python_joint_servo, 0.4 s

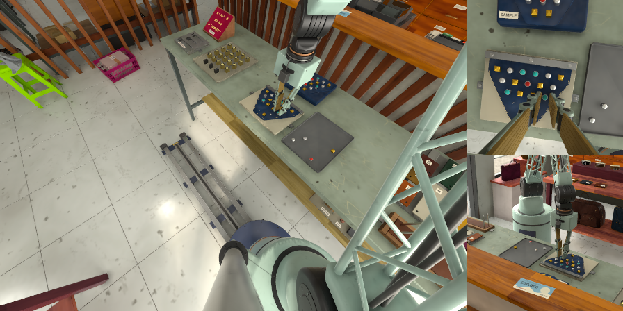R joints -31 29 118 0 33 51, 590 333 912, 0 0 -100, -34 -94 0, 21. Torso joints 48. Camera 33 243 1457, 38 24 -89, 52 -85 0
arm.servo_j([-0.537, 0.511, 2.055, -0.001, 0.572, 0.886])
arm.gripper.move(0.021)
torso.move(0.048)

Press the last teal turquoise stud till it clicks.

arm.servo_j([-0.538, 0.512, 2.052, -0.001, 0.577, 0.885])
arm.gripper.move(0.000)
